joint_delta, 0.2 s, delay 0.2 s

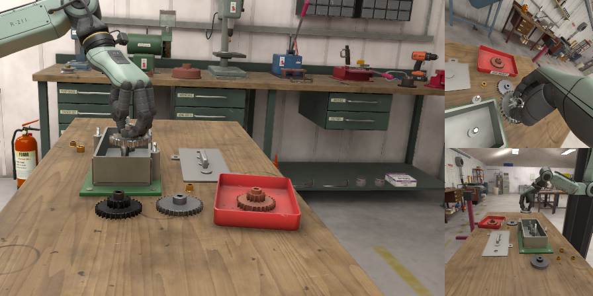R joints 60 1 110 -31 -89 52, 226 -447 150, 0 0 -100, -47 -88 0, 26, tips 20 32 148, 32 78 149, 8 78 150, -13 52 67. Torso joints 834. Base. Camera -639 -775 364, 95 15 -26, 17 -98 6

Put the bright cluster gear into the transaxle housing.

R376531467459432611486t502535487i497484495m499483492r500500500 B500500500
